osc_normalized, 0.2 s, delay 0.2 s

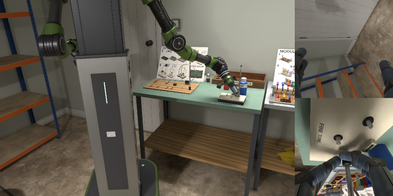R 152 -788 791, 1 -56 -83, 100 -7 6, 7, tips 0 -14 143, 12 0 140, -12 21 147. L 316 221 991, 87 0 -50, -50 0 -87, 126, tips 0 75 145, 12 -74 147, -12 -74 147. Base. Camera -1258 -238 1367, 93 3 -37, 0 -100 -6

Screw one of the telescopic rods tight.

[0.001, 0.017, 0.027, 0.000, 0.000, 0.000, 0.52, 0.000, -0.005, 0.009, 0.000, -0.003, 0.002, 0.000, 0.000, 0.000, 0.000, 0.000, 0.000, 0.000, 0.000, 0.000, -1.00, 0.000, 0.000, 0.000, 0.000, 0.000, 0.000, 0.000, 0.000, 0.000, 0.000, 0.000, 0.000]
